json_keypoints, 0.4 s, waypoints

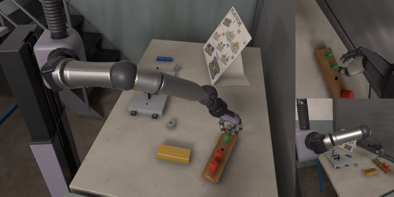R 676 -242 963, 0 0 -100, 99 -10 0, 18, tips 12 24 104, 20 55 106, 5 55 105, -8 34 55. Base. Camera 386 -980 1700, -1 79 -61, 100 -2 -4
{"arm": {"points": [675.7, -242.0, 1083.4, 656.7, -240.4, 963.4, 694.7, -244.3, 963.4], "thumb": [12.1, 23.9, 104.1], "index": [20.1, 54.5, 105.6], "middle": [5.4, 54.9, 105.3], "ring": [-8.4, 34.0, 55.2]}, "base": [0.0, 0.0, 0.000]}

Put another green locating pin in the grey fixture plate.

{"arm": {"points": [674.6, -240.7, 1055.2, 655.7, -239.1, 935.2, 693.2, -242.6, 935.2], "thumb": [12.2, 24.4, 104.2], "ring": [-8.3, 34.2, 55.5]}, "base": [-0.2, 0.2, 0.000]}
